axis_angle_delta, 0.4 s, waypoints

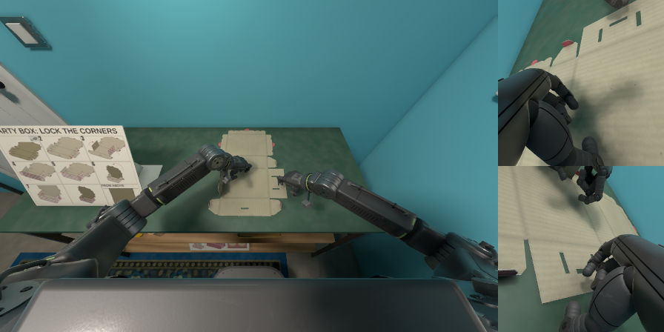R 443 -149 11, 7 7 -99, 71 69 10, 20, tips 14 17 91, 14 62 92, 5 37 62, -8 34 55, -18 32 50. L 506 34 13, -1 1 -100, -57 82 1, 23, tips 14 -15 91, 13 -64 91, 5 -37 63, -8 -34 55, -18 -33 50. Base. Head 0 54. Camera 126 -1 605, 59 0 -81, 0 -100 0

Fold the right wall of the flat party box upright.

right position: 0.0 0.2 -0.4; gripper: 2.0; thumb: -0.1 0.0 0.0; index: 0.0 0.0 0.0; middle: 0.0 0.0 0.0; ring: 0.0 0.0 0.0; little: 0.0 0.0 0.0
left position: 0.0 0.1 -0.1; gripper: 2.9; thumb: -0.2 0.6 0.0; index: -0.1 -0.6 0.0; middle: 0.0 0.0 -0.1; little: 0.0 0.0 0.0
base: 0.0 0.0 0.0
head: 0.0 -0.1
